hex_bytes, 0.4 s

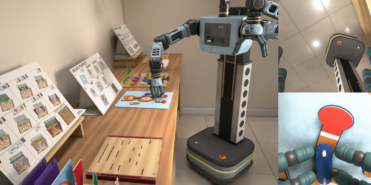R 72 560 1323, 0 100 0, 25 0 -97, 22, tips 19 -19 109, 19 19 109, -19 19 109, -19 -19 109. L 510 258 1082, 0 100 0, -77 0 64, 112, tips 19 66 131, 19 -66 131, -19 -66 131, -19 66 131. Base. Camera 1343, -3 37 93, 100 7 0

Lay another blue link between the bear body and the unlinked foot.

7FF804723800800800C8E80080080080080D80180080D8018007F3801800800800800800800000800800800800800800800800800800800800800800800
